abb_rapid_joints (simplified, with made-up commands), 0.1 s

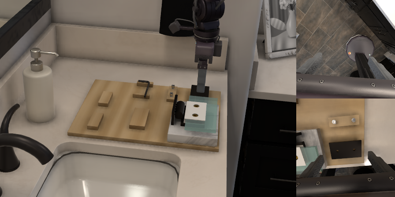R joints 26 134 -86 123 -30 11 125, 122 -545 77, 0 0 -100, -63 -78 0, 104. L joints 6 138 18 128 -71 50 142, 343 296 351, 0 0 -100, 0 -100 0, 110. Torso joints 836. Base. Camera 897 430 697, -46 -74 -49, -86 51 3
T_ROB_R: MoveAbsJ [26.5,134.1,-86.4,122.8,-29.7,10.8,125.5], v10, fine, tool0;
T_ROB_R: g_MoveTo 104.3;
T_ROB_L: MoveAbsJ [6.5,138.0,17.6,128.1,-70.6,50.5,142.3], v10, fine, tool0;
T_ROB_L: g_MoveTo 110.0;
Set_torso [836.3];
Set_base [0.0,0.0,0.0];

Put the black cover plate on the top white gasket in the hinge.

T_ROB_R: MoveAbsJ [26.5,130.9,-87.8,121.0,-28.6,9.2,125.4], v150, fine, tool0;
